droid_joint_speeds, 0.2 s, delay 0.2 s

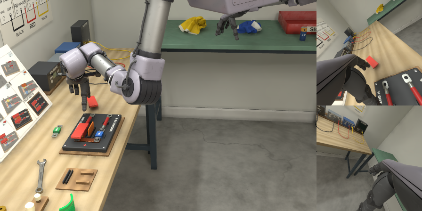R joints -26 60 114 34 -44 31, 408 -474 183, 0 0 -100, 100 0 0, 96, tips 15 -12 123, 26 105 124, 5 106 125, -16 106 122, -40 102 103. L joints -7 18 106 35 -66 -30, 429 305 86, 0 2 -100, -84 54 1, 96, tips 15 12 123, 26 -104 125, 5 -106 125, -11 -40 66, -27 -37 59. Torso joints 638. Base. Camera -723 882 704, 69 -56 -46, -64 -77 -3

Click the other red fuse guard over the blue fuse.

[-0.01, 0.00, 0.01, -0.01, 0.00, 0.01, 0.00, 0.000, 0.000, 0.000, 0.000, 0.000, 0.000, 0.000, 0.000, 0.000, 0.000, 0.000, 0.000, 0.000, 0.000, 0.000, 0.46, -0.53, -0.67, -0.66, 0.27, 0.23, 0.00, 0.000, 0.000, 0.000, 0.000, 0.000, 0.000, 0.000, 0.000, 0.000, 0.000, 0.000, 0.000, 0.000, 0.000, 0.000, 0.000, 0.000, 0.000, 0.00]
